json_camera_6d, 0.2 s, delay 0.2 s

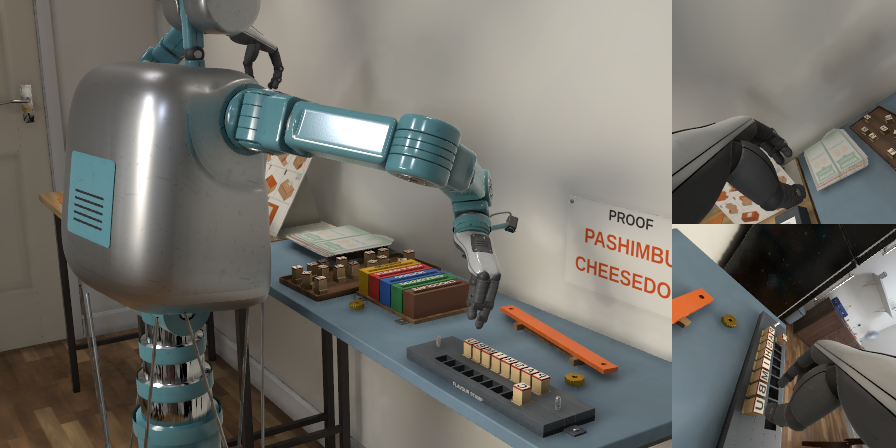R 233 153 1426, -14 97 19, 11 21 -97, 15, tips 15 26 124, 15 68 126, 6 43 74. L -168 -324 1981, 2 97 24, -77 17 -61, 39, tips 15 -19 124, 24 -74 125, 6 -74 125. Base. Camera 589, -3 -97 -24
{"right": {"position": [0.233, 0.153, 1.426], "rotation": [0.983, 0.119, 0.138, 0.111, 0.205, -0.972], "gripper": 0.015, "thumb": [0.015, 0.026, 0.124], "index": [0.015, 0.068, 0.126], "middle": [0.006, 0.043, 0.074]}, "left": {"position": [-0.168, -0.324, 1.981], "rotation": [0.636, 0.171, -0.753, -0.771, 0.171, -0.613], "gripper": 0.039, "thumb": [0.015, -0.019, 0.124], "index": [0.024, -0.074, 0.125], "middle": [0.006, -0.074, 0.125]}, "base": [0.000, 0.000, 0.000]}

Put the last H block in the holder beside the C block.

{"right": {"position": [0.206, 0.125, 1.544], "rotation": [0.606, -0.029, 0.795, 0.793, 0.106, -0.600], "gripper": 0.015, "thumb": [0.015, 0.026, 0.124], "index": [0.015, 0.068, 0.126], "middle": [0.006, 0.044, 0.074]}, "left": {"position": [-0.168, -0.324, 1.982], "rotation": [0.636, 0.170, -0.753, -0.772, 0.172, -0.613], "gripper": 0.039, "thumb": [0.015, -0.019, 0.124], "index": [0.024, -0.073, 0.126], "middle": [0.006, -0.074, 0.125]}, "base": [0.000, 0.000, 0.000]}
